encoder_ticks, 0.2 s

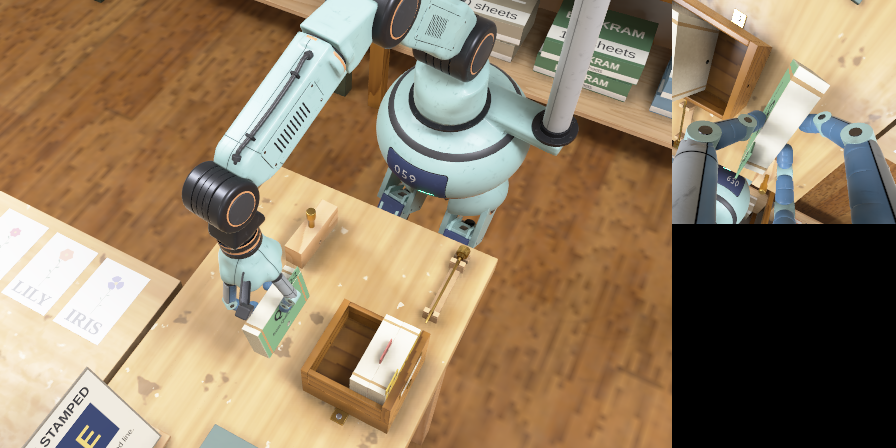R joints 1 33 70 9 74 80, 566 28 162, -8 14 -99, 11 -98 -15, 35, tips 0 -29 147, 20 13 145, -20 13 145. Torso joints 277. Base. Camera 961 444 1143, -47 -34 -81, -58 81 0
2057,2428,2845,2145,2886,2959,35,0,-29,147,20,13,145,-20,13,145,277,0,0,2048

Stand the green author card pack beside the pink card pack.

2013,2407,2860,2172,2905,2997,20,0,-22,145,20,8,144,-20,8,144,277,0,0,2048
